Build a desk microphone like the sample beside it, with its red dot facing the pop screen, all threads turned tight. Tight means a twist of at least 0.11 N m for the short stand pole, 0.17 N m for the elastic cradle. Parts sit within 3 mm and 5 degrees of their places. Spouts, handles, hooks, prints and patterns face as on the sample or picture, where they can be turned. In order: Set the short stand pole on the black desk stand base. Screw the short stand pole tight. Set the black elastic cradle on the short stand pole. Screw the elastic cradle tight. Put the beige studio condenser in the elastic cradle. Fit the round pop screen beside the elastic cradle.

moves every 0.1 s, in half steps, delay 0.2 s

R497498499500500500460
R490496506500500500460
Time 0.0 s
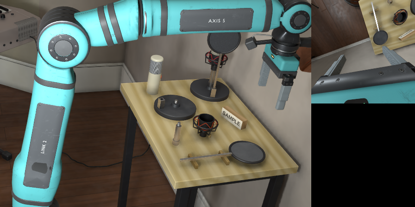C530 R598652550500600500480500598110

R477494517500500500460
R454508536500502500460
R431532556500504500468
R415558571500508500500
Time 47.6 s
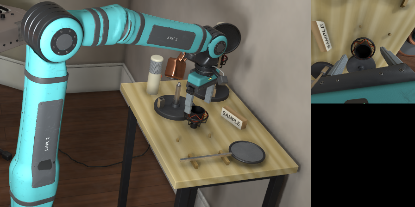C530 R564707619500600500434500425099

R499536498
R499526498
hold
hold
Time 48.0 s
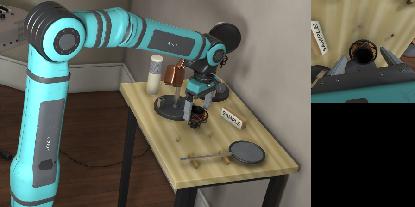C530 R564714619500600500434500425099

hold
R499498498500498500460
R499498498500498500460
R499498498500500500460
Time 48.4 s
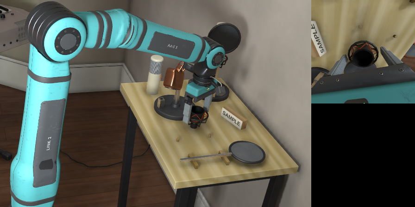C530 R564716619500600500434500425099

R499498498502500499490
R499498498502500499490
R499498498500500500490
hold
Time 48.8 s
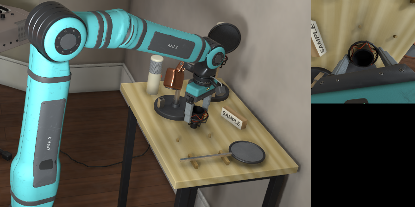C530 R564716619500600500434500425085

hold
hold
hold
hold
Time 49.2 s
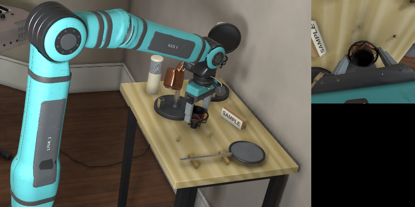C530 R564716619500600499434499425085

R496478498
R497452499500496500500
R491414508502476499500
R485388521500452500500
R475382539500424500500
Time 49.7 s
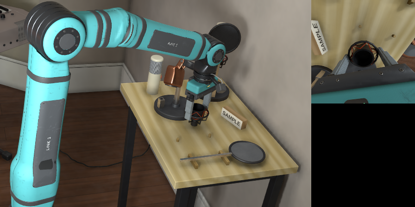C530 R564712619500600500435500424085

R468392554500406500500
R463408564500394500500
R457418570500392500500
R450428582500396500500
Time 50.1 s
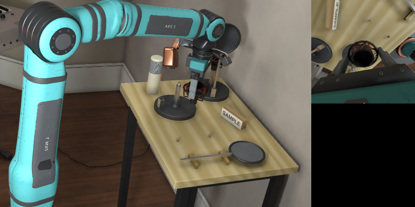C530 R560694626500600500474500404085

R446442589501408502500
R455474574501434502500
R468504551501462502500
R483516522
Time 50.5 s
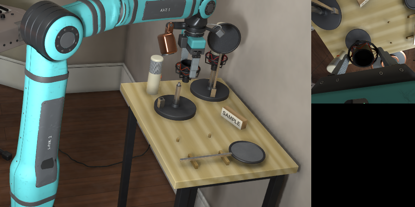C530 R551683640500600500532500405085

hold
R497502499
hold
hold
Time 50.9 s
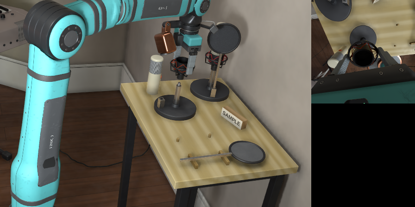C530 R549685645500600500542500409085

hold
R498506497
R498514497
R496520498500498500500
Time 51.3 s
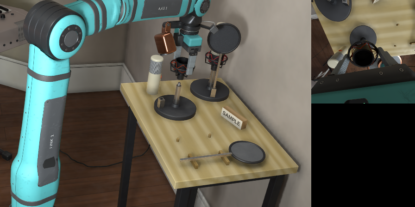C530 R549685645499600500542500409085

R499520498
R499518498
R499514498500506500500
R499508498500540500500
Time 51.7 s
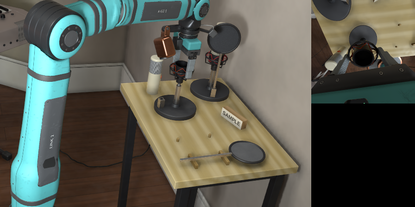C530 R549689645499600500543500410085

R499502498499580498500
R499500498502610499500
R499500498502620499500
R499500498502622499500
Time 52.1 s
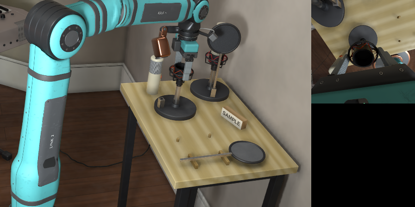C530 R549691645500600499525500403085

R499500498500622500500
R499500498502624499500
R499500498502624499500
R499500498500624500500
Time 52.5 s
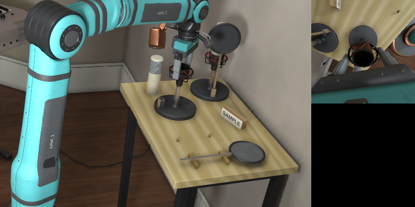C530 R549691644499600500448499414085

R499500498500622500500
R500500500499622498500
R500500500499622498500
R500500500499624498500
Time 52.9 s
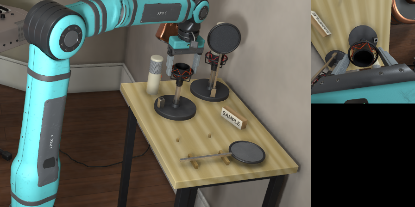C530 R548691644499600500405499470085

R500500500500618500500
R500500500500584500500
hold
hold
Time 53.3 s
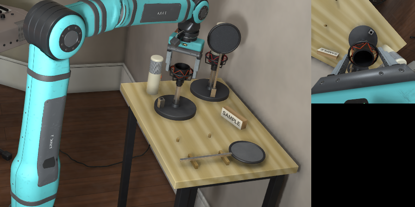C530 R548691644500600500405500532085

hold
hold
R499496498500500500500
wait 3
R498496497500500500500
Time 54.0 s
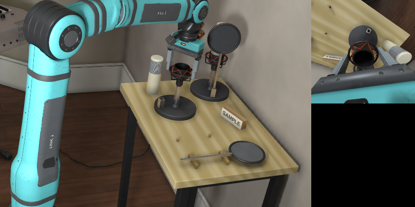C530 R548691644500600500413500550085

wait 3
R499496498500492500511
R499498498500460500500
R500500500500424500500
R500502500500396500500
R499500498500386500500
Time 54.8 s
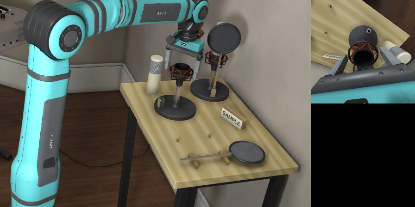C530 R548691644500600500411500545096

R499498498500384500500
R498496497500390500500
R499498498500422500500
R499498498500464500460
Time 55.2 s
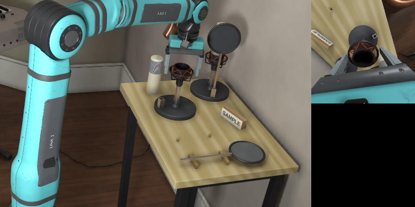C530 R548691645500600500400500493096

R499498498500524500460
R499498498500572500460
R499498498500604500490
R499498498500616500490
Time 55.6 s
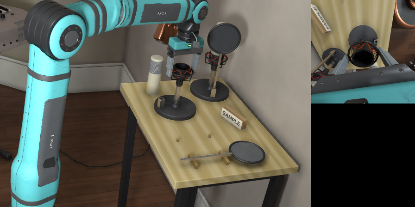C530 R548691645500600500410500456085

R499498498502616499490
R499498498502610499500
R499498498502578499500
R499498498500534500511
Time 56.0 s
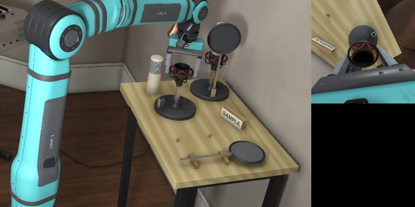C530 R548691645500600500401500517084

R499496498500468500500
R499496498500410500500
R498496497502374499500
R498498497502358499500
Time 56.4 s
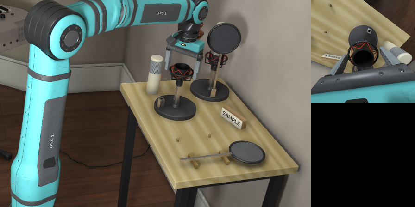C530 R548692645500600500410500544095

R498498497500356500500
R499498498500356500500
R499496498500356500500
R499496498500358500500
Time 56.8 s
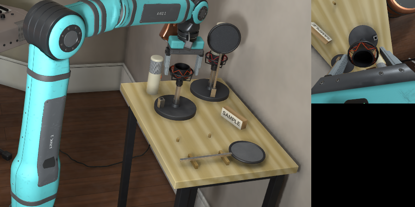C530 R548692644500600500405500469095

R498496497500356500500
R499498498498356501500
R499498498498356501500
R499498498500364500500
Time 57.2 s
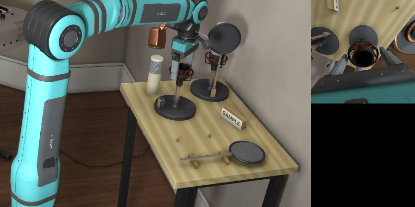C530 R548691644500600500459500409095

R499498498500404500500
R498496497500456500460
R499498498500530500460
R499498498500588500460
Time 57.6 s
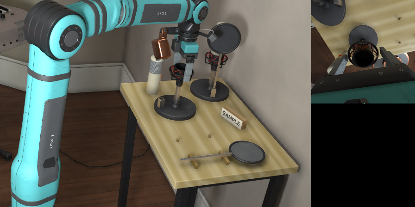C530 R548691644500600500535500406095

R498498497500628500490
R499498498500642500490
R498498497500644500490
R499498498500644500500
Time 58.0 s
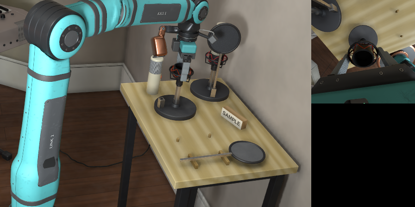C530 R548691645500600500502500400085

R499498498500642500500
R499498498500642500500
R499498498500644500500
R499498498500644500500
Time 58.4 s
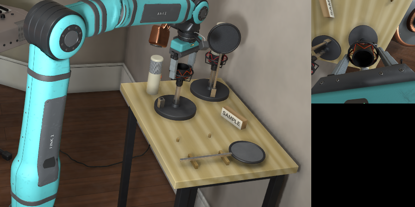C530 R548692644500600500427500432085

R499498498500644500500
R499498498500636500500
R499498498500596500500
R499498498500544500511
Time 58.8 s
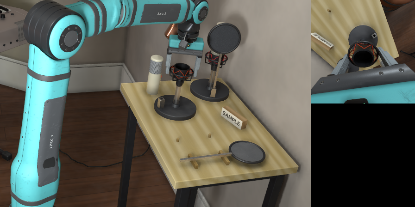C530 R548692644500600500400500509085

R499498498500470500500
R498496497500412500500
R498496497500372500500
R498496497500358500500
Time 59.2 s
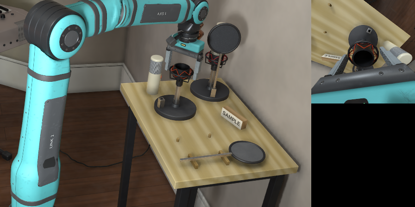C530 R548692645500600500410500544096

R499498498500356500500
R499498498500356500500
R499498498500358500500
R499496498500358500500
